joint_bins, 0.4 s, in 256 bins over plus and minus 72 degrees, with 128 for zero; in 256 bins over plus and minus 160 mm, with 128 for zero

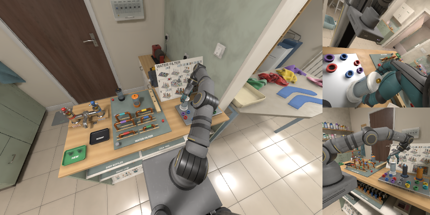R joints 43 65 29 39 -3 109 -140, 469 -215 969, 0 0 -100, -45 89 0, 60, tips 12 3 104, 17 76 105, 4 76 106. Torso joints 576. Base. Head -19 51. Camera 12 133 1543, 60 -20 -78, -32 -95 0

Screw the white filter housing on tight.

128 128 128 127 128 128 127 172 128 132 128 128 124 128 128 124 127 128 128 128 128 128 128
